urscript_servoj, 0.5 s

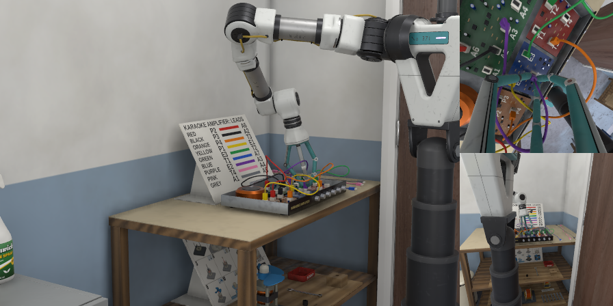R joints 105 41 126 116 -97 -37 109, -28 -512 904, -22 12 -97, -26 95 18, 6, tips 0 -18 198, 4 3 198, -3 3 198. Torso joints 491. Base. Camera 1645 1029 1345, -65 -75 -15, -76 65 0
servoj([1.8262, 0.7224, 2.1935, 2.0278, -1.6916, -0.6388, 1.9052])
rq_move(247)
set_thumb([0.000, -0.018, 0.198])
set_index([0.004, 0.003, 0.198])
set_middle([-0.003, 0.003, 0.198])
set_torso([0.491])
set_base([0.000, 0.000, 0.0000])

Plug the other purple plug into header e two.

servoj([1.8514, 0.7681, 2.1674, 2.0351, -1.6621, -0.6561, 1.8241])
rq_move(188)
set_thumb([0.000, 0.012, 0.186])
set_index([-0.033, -0.019, 0.175])
set_middle([0.033, -0.019, 0.175])
